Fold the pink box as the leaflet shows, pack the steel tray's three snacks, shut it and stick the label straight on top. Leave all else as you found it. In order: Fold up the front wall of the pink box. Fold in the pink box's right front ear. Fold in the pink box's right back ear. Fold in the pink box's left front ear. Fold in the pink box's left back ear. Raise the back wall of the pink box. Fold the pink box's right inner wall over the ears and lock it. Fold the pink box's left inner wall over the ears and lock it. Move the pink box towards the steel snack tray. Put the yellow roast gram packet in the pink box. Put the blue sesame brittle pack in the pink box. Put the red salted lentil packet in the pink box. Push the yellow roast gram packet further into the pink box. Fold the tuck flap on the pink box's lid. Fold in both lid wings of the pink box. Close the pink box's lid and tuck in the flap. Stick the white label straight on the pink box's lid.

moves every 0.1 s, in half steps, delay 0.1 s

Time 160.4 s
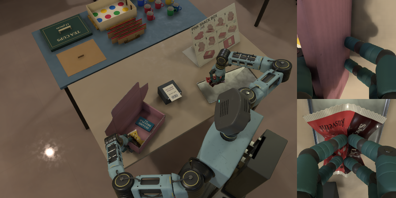C558 R602835492500600500544500410000t519494631i519509631m481503629r481487633e663760450 L461859393520593529446536424004t518504628i519483629m481483629r481503627e472774312

hold
hold
R500498498
hold
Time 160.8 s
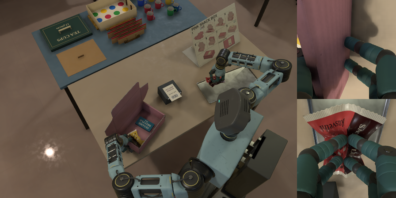C558 R602835492500600500544500410000t518494631i519509631m481503629r481486633e663760450 L461859393520593529446536424004t518504628i519483629m481483629r481503627e472774312

hold
hold
hold
hold
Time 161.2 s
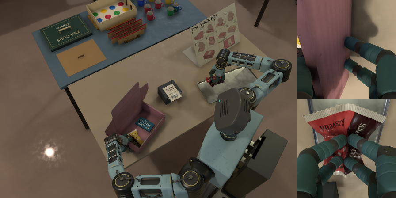C558 R602835492500600500544500410000t518494631i519510632m481503629r481486634e663760450 L461859393520593529446536424004t518504628i519483629m481483629r481503627e472774312

Ri500482491
R480496486500506500500
R439492465500516502500e479508523
R399486446500526504500
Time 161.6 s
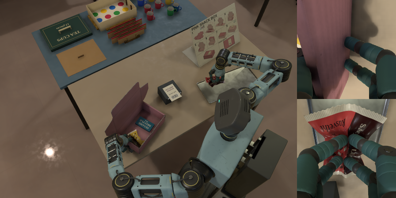C558 R600834491500600500543500409000t518495631i519510632m481503629r481486633e662760450 L461859393520593529446535424004t518504628i519483629m481483629r481503627e472774312

R373484433501534506500
R366482428501536508500
R364484428501536508500
R366484428501536508500
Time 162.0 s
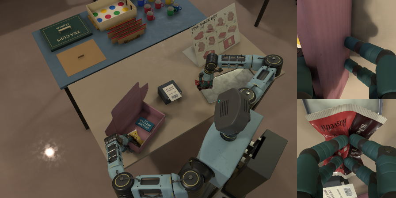C558 R580832481497600501525502403000t518495631i519511632m481503629r481487633e655761459 L461859393520593529446536424004t518504628i519483629m481483629r481503627e472774312

R366484428501536506500
R366484426499536508500
R364484426499536508500e372494554
R364484426499536508500e364490543
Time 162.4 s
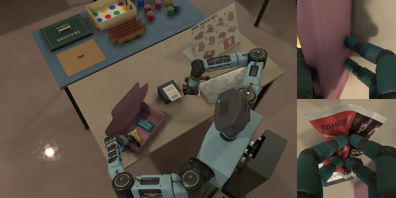C558 R557830469494600503504503400000t518495631i519511632m481503629r481487633e638761470 L461859393520593529446536424004t518504628i519483629m481483629r481503627e472774312

R364484428501538508500e357488532
R366486426501536508500
R368490425501536508500
R369496421499536508500
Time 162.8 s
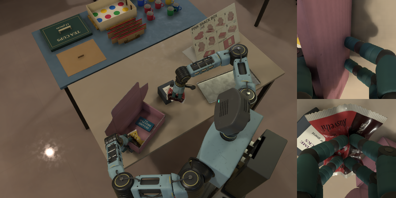C558 R534827457491599505482503402000t518495631i519511632m481504629r481487633e614759476 L461859393520593529446536424004t518504628i519483629m481483629r481503627e472774312

R371504417499536508500
R373510415499536508500e354508463
R374514413501536508500e359510451
R377518414501536508500e368514440
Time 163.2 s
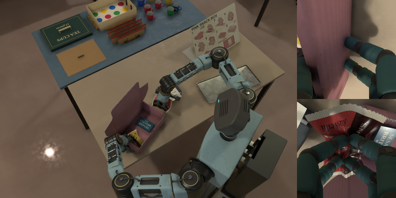C558 R512828444489599507462502408000t518495631i519511632m481504630r481487633e589761473 L461859393520593529446536424004t518504628i519483629m481483629r481503627e472774312

R383526420499534506500e379524430
R399542430496530500500e394528426
R423568449491522493500
R450590468488514487500
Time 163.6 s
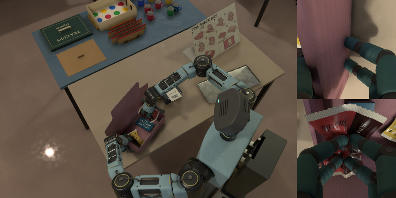C558 R493833431489599508445501417000t518495631i519511632m481504630r481487633e568764462 L461859393520593529446536424004t518504628i519483629m481483629r481503627e472773312

R474602485486508486500
R491598495488502487500
R500578500491500491500
R502554504
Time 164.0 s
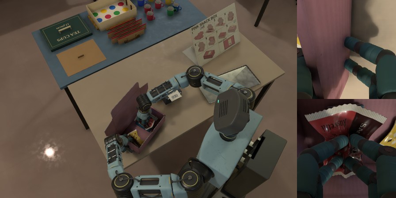C558 R488850428498600501441500419000t518495631i519511632m481504630r481487633e559773453 L461859393520593529446536424004t518504628i519483629m481483629r481503627e472774312

hold
hold
hold
hold
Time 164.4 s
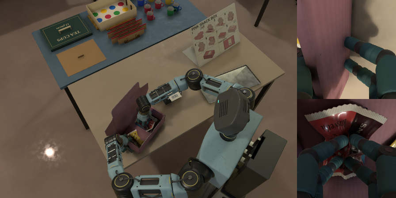C558 R488855428500600500441500419000t518495631i519511632m481504630r481487633e558777450 L461859393520593529446536424004t518504628i519483629m481483629r481503627e472774312

R500500500
hold
Rt501509496i500482491m500488494r500520490
Rt501499498i500493495m500499498r500509494
R502500500t501487500i500506498m500513501r500496497
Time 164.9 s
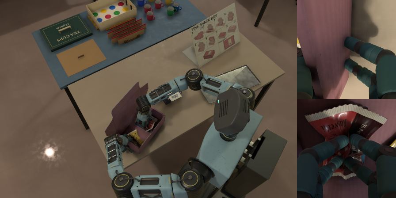C558 R488855428500600500441500419000t518495630i519511632m481504630r481487633e558777450 L461859393520593529446535424004t518504628i519483629m481483629r481503627e472774312

Rt501482501i500512499m500519502r500490498
Rt500482501i500515500m500520502r500488499
Rt500491501i500510501m500512501
Ri500504500m500505500r500496500
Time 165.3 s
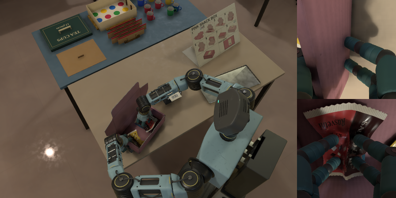C558 R488855428500600500441500419024t519479631i519520631m481519631r481480631e558777450 L461859393520593529446536424004t518504628i519483629m481483629r481503627e472774312

Rt500501500
hold
hold
hold
hold
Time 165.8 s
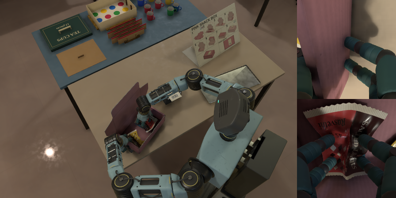C558 R488855428500600500441500419030t519477631i519523631m481523631r481476631e558777450 L461859393520593529446536424004t518504628i519483629m481483629r481503627e472774312

hold
hold
R502500502
hold
hold
R502500500
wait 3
R502458498507500507500
R502418498512500515500e514450531
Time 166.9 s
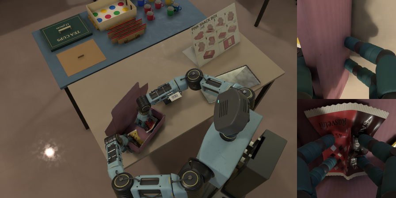C558 R489855428499600500441500419030t519477631i519523631m481523631r481476631e558777451 L461859393520593529446536424004t518504628i519483629m481483629r481503627e472774312

R501384496517500522500
R501384496515500522500
R501418496510500515500
R502456498
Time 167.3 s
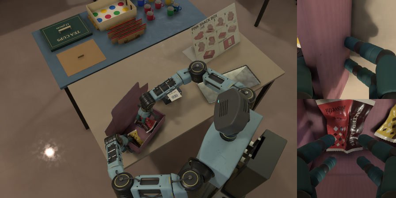C558 R488837428487599509441500419030t519477631i519523631m481523631r481476631e561768456 L461859393520593529446536424004t518504628i519483629m481483629r481503627e472774312

R502488500502500502500
hold
hold
hold
hold
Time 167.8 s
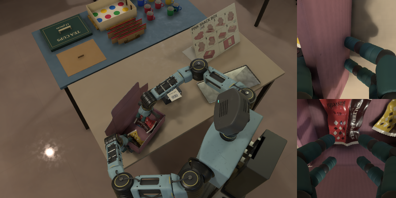C558 R488834428486598510441500419030t519477631i519523631m481523631r481476631e562765458 L461859393520593529446536424004t518504628i519483629m481483629r481503627e472774312

hold
R496502484486486500500t500504500i500497500m500496500r500503500
R492506471474472499500t500505500i500491500m500495500r500510500
R489508459462460501500t500505500i500494500m500495500
R489510457458458501500t500505500m500495500r500504500
R488508455458456503500t500505500i500496500m500495500r500503500
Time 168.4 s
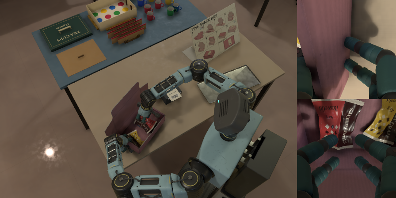C558 R487835424486599497452490413020t519481631i519518631m481520631r481483631e563768458 L461859393520593529446536424004t518504628i519483629m481483629r481503627e472774312

R487508457458456503500t500502500i500498500m500498500
R486510455458456501500t500505498i500492497m500492497r500509497
R487510457460458501500t500502499i500498499m500497499r500502499
R492508469472470501500t500505499i500493498m500492498r500506498
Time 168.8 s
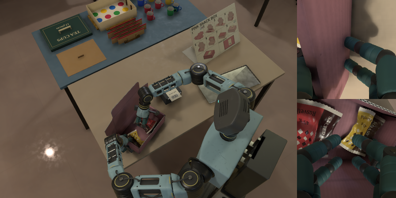C558 R485836416489595469475468409013t519486631i519515630m481515631r481486630e563774456 L461859393520593529446536424004t518504628i519483629m481483629r481503627e472774312

Rt500499501i500501501m500500501r500499501
Rt500503499i500495499m500495499r500505499
Rt500497501i500504502m500504502r500496502
hold
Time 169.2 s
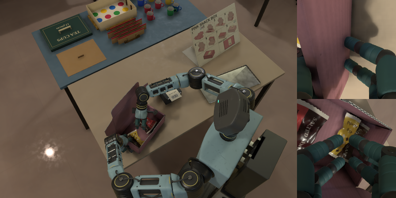C558 R484837411494590457487456411005t519489630i519510629m481510630r481491629e561778453 L461859393520593529446536424004t518504628i519483629m481483629r481503627e472774312

hold
Ri500502501
Rm500501500
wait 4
R500504496500504500500t500501500i500498500m500499500r500501500
R490530481500524500500t500502499i500496498m500496498r500504498e497506494
R478558464500546500500t500506498i500490497m500490497r500509497
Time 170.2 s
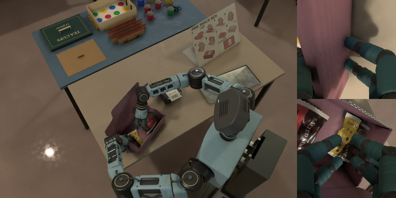C558 R484837412493590457487457411011t519486631i519514631m481514631r481486631e561778453 L461859393520593529446536424004t518504628i519483629m481483629r481503627e472774312

R472584455500558500500t500502499i500497499m500497499r500503499
R472592455502558500500t500504499i500493498m500494498r500506498
R480584466504546500500t500498502i500504502m500504502r500496502
R487566479504530500500
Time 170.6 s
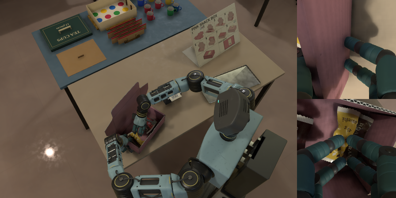C558 R479849405483590461462457418001t519490630i519508629m481508629r481492629e560782450 L461859393520593529446536424004t518504628i519483629m481483629r481503627e472774312

R495544493504514500500t500497501
R498526500504504500500t500499500
R501512512504500498500
R503504522506496497500
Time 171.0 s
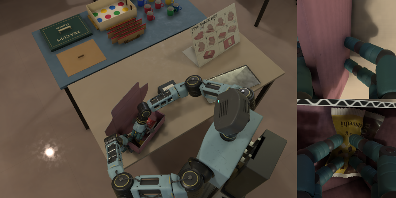C558 R477858403478591465452459423007t519488631i519511631m481512631r481489631e559786446 L461859393520593529446536424004t518504628i519483629m481483629r481503627e472774312

R502502532508494497500
R503500538508492497500
R502500536507492495500
R504498532505492495500r500499500
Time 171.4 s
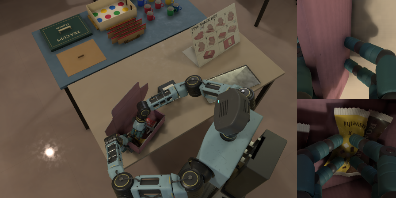C558 R478859408481593468454463420007t519488631i519512631m481512631r481489631e558785446 L461859393520593529446536424004t518504628i519483629m481483629r481503627e472774312

R503486522
R506470513
R511436509502496500500e508464529
R520404512502492500500e515450542
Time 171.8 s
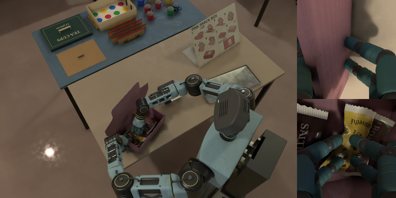C558 R478857412484594469456465417007t519488631i519512631m481513631r481488631e558784447 L461859393520593529446536424004t518504628i519483629m481483629r481503627e472774312

R531384520500486500500e522440552
R539384525500482500500
R531416520500484500500
R520454512
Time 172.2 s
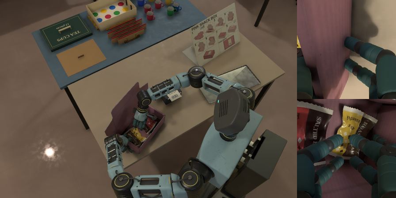C558 R482840415485594469461466414007t519488631i519512631m481512631r481488631e562775455 L461859393520593529446536424004t518504628i519483629m481483629r481503627e472773312

hold
hold
hold
R526486535476524489500t500494500i500506500m500506500r500494500 L502508500
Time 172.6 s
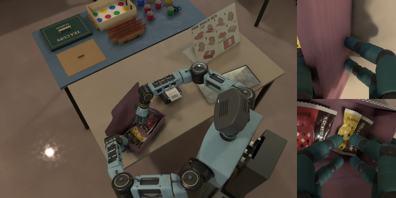C558 R485834416487594469465466413007t519488631i519512631m481512631r481488631e564772458 L461859393520593529446536424004t518504628i519483629m481483629r481503627e472773312

R551470572455548479500t500490500i500510500m500510500r500490500 L502514500
R569454604438566473500
R572448612434570472500e606512560
R564440611434572470500i500503500
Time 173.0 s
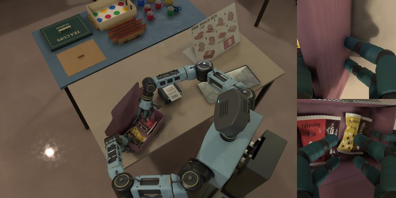C558 R491830425486588454445455430023t519480631i519519631m481520631r481480631e573774464 L461859393520593530446536424004t518503627i519483629m481483629r481503627e472774312

R558434610434572468500
R549426607432572468500
R543424604432572470500
R521420592432572470500
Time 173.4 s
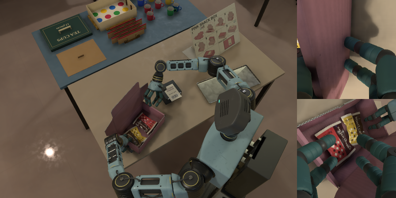C558 R501819443475569432416449479027t519478631i519522631m481522631r481478631e590775471 L461859393520593529446536424004t518503627i519483629m481483629r481503627e472774312

R496418579432572470500
R461412561432572470500e515492506
R435410548432572470500e500496502
R416406538432572470500e488498499
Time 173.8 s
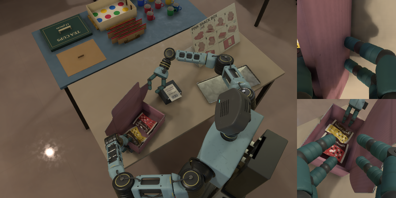C558 R502805457454546424412467534027t519478631i519522631m481522631r481478631e599775473 L461859393520593529446535424004t518503627i519483629m481483629r481503627e472774312

R413410533436568472500e487512494
R436436522453550482500
R465466510475528491500
R488490503
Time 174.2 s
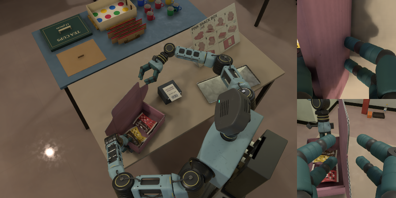C558 R488790463432529432429500571028t519478631i519522631m481522631r481478631e597775473 L461859393520593529446536424004t518503627i519483629m481483629r481503627e472774312

hold
hold
hold
hold
hold
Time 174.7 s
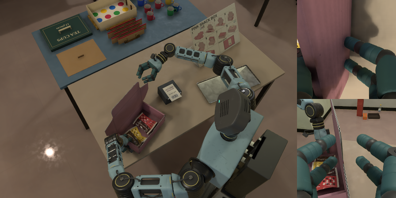C558 R487788464429527435433503574028t519478631i519522631m481522631r481478631e597776473 L461859393520593529446536424004t518503627i519483629m481483629r481503627e472774312

R496502499
hold
hold
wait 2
R487506477502500502500
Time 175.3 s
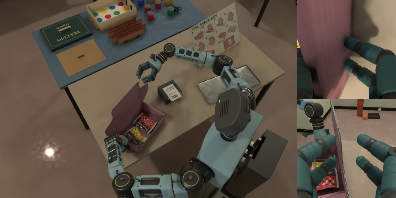C558 R486788464429527435433503574028t519478631i519522631m481522631r481478631e597776473 L461859393520593529446536424004t518503627i519483629m481483629r481503627e472774312

R477512459505500505500
R469516441507500507500
R469516443507500509500
R477512459
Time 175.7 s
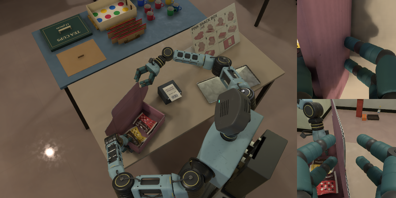C558 R483790457429526435433499574028t519478631i519522631m481522631r481478631e596778472 L461859393520593529446536424004t518503627i519483629m481483629r481503627e472774312

hold
hold
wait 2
Rt500505500i500494500m500494500r500505500
hold
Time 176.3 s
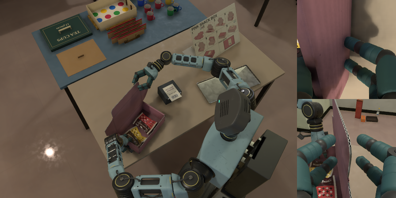C558 R481791453428526436433496574028t519478631i519522631m481522631r481478631e595779472 L461859393520593529446536424004t518503627i519483629m481483629r481503627e472774312

Rt500505500m500494500r500505500
Rt500505500i500494500m500494500r500505500
Rt500505500i500494500m500494500r500505500
Rt500505500i500494500m500494500r500505500
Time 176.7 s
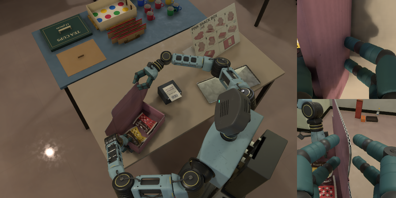C558 R481791453428526436433496574016t519484631i519516631m481516631r481483631e595779472 L461859393520593529446536424004t518503627i519483629m481483629r481503627e472774312

Rt500505500i500494500m500494500r500505500
Rt500505500i500494500m500494500r500505500
Rt500505500i500494500m500494500r500505500
Rt500505500i500495500m500495500r500505500
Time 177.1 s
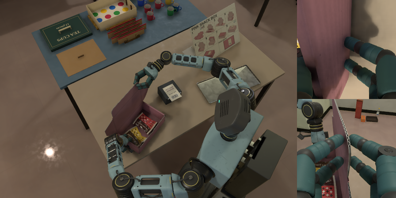C558 R481791453428526436433496574003t519490631i519509631m481509632r481489631e595779472 L461859393520593529446536424004t518503627i519483629m481483629r481503627e472774312

Rt500500499i500499499m500499499r500505500
Rt500505497i500492496m500491496r500506497
Rt500514493i500479488m500478488r500518490
Rt500521489i500468479m500468479r500529481
Rt500522487i500467476m500467476r500531478
Ri500467477
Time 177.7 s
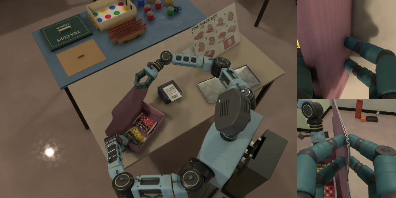C558 R481792453428526436433496574000t519493630i519506631m481506631r481493630e595779472 L461859393520593529446536424004t518503627i519483629m481483629r481503627e472774312

Rt500521488
Rr500530480
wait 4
R500500502
hold
hold
R511504493521492526500
R522508485545482551500e524524497
R532514478563476571500e532530496
R532520478570474574500
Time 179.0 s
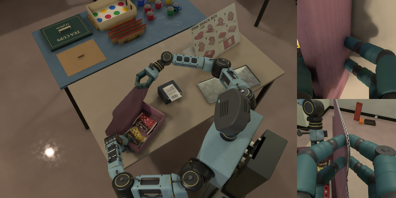C558 R482792452428524435431481570000t519494630i519506631m481505631r481493631e596781471 L461859393520593529445536424004t518503627i519483629m481483629r481503627e472774312

R528528480573474574500t500519489m500469478r500532478
R524534483577476571500
R520540485581480571500
R517544488583484568500e527530489
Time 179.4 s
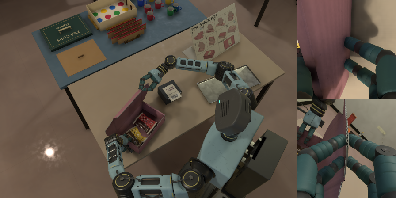C558 R487794449428519433442430542000t519494630i519507631m481504631r481492631e601787470 L461859393520593529446536424004t518503627i519483629m481483629r481503627e472774312

R513546490585488566500e529526490
R507548493585494566500e531526488
R502548498587500566500
R498548500585504566500
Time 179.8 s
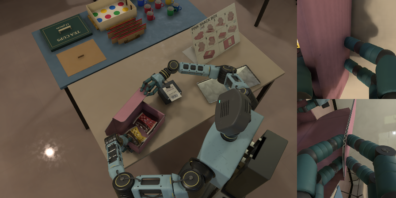C558 R490801447425521437475403497000t519493630i519506631m481504631r481492631e606792468 L461859393520593529446536424004t518503627i519483629m481483629r481503627e472774312

R493546505583508568500m500470479r500533477
R487544508581512569500
R485540510575514565500i500469478m500471480r500534475e514564452
R485536510565516556500e506560449
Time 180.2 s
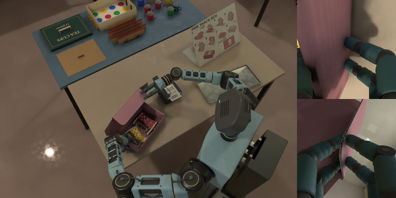C558 R489808447416516449513413452000t519492631i519505630m481503630r481491632e610800463 L461859393520593529446536424004t518503627i519483629m481483629r481503627e472774312

R489526509548512543500e501546456
R493518507532510528500
Rt499522487i500470480m500473481
hold
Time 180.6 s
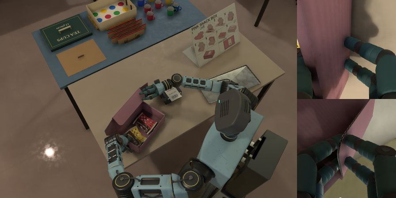C558 R486813449410505457531438428000t519492631i519505630m481503630r481490632e610809455 L461859393520593529446536424004t518503627i519483629m481483629r481503627e472774312

hold
hold
L500500500500500500500
hold
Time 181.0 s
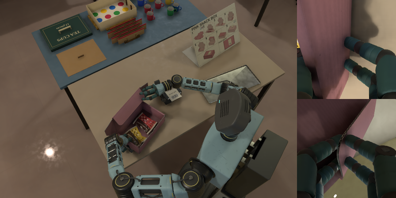C558 R486813449409504458531441426000t518492631i519505630m481503630r481490632e610810454 L461859393520593529446536424004t518503627i519483629m481483629r481503627e472774312

R500504502
hold
hold
Ri500471481m500473482r500535474 L502498500500500500500t500488494i500523490m500523489r500481489
hold
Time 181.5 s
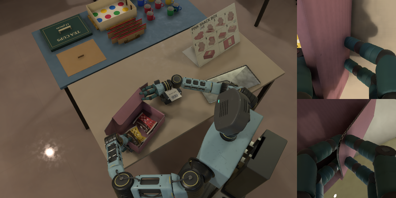C558 R486813449409504459531441425000t518492631i519504630m481503630r481490632e611810454 L461859393520594529445535424004t518504628i519483629m481483629r481503627e472774312

hold
hold
R507490495477496475500t500517491i500478487m500479488r500529482 Lt500491496i500518493m500518493r500485492
R515476490452490450500t500506497i500492496m500493496r500511495 Lt500497499i500506498m500506498r500495498
